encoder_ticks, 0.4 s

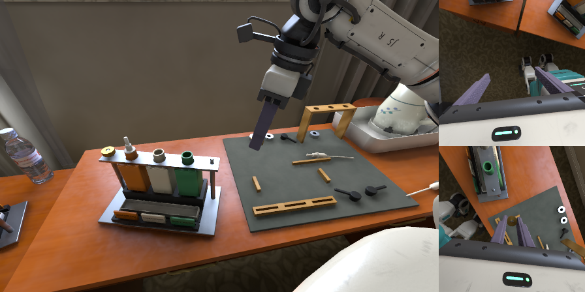R joints 105 74 -73 118 -74 104 17, 382 -314 185, 17 10 -98, 52 -85 1, 27. L joints 6 138 33 99 -32 109 -147, 280 301 367, 0 0 -100, 0 -100 0, 128. Torso joints 209. Base. Head -34 37. Camera 142 -49 431, 66 -44 -61, -56 -83 0
3243,2886,1216,3396,1208,3235,2241,27,2121,3614,2424,3180,1683,3290,372,128,209,0,0,2048,1661,2473

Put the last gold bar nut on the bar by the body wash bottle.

3233,2704,1215,3364,1190,3204,2356,0,2121,3614,2424,3180,1684,3290,373,128,209,0,0,2048,1662,2473
